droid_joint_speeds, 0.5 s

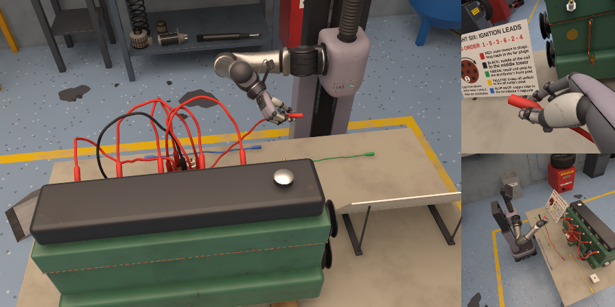R joints 110 104 99 116 -54 -67 53, 390 -269 260, 4 86 -50, 95 -19 -25, 0, tips 19 32 106, 19 54 106, 5 28 62, -8 29 84. Torso joints 582. Base. Camera 1331 -514 1102, -69 4 -72, 10 99 -4

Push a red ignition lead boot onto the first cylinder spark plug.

[0.41, -0.83, 0.35, -0.63, -0.37, -1.02, 0.63, 1.00, 0.000, 0.000, 0.000, 0.000, 0.000, 0.000, 0.000, 0.000, 0.000, 0.000, 0.000, 0.000, 0.000, 0.000, 0.000, 0.000]
